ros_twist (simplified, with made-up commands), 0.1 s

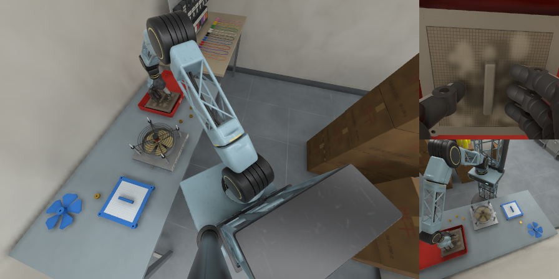R 858 154 54, 2 3 -100, 67 74 4, 56, tips 0 -44 175, 30 35 178, 0 35 178, -30 35 178. Camera 0 175 804, 44 -21 -87, -43 -90 0

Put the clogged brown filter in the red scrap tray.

twist: {linear: {x: -0.001, y: -0.001, z: 0.164}, angular: {x: 0.00, y: 0.00, z: 0.00}}
gripper: {position: 0.068}
thumb: {thumb_x: 0.000, thumb_y: 0.071, thumb_z: 0.010}
index: {index_x: 0.000, index_y: 0.000, index_z: 0.000}
middle: {middle_x: 0.000, middle_y: 0.000, middle_z: 0.000}
ring: {ring_x: 0.000, ring_y: 0.000, ring_z: 0.000}
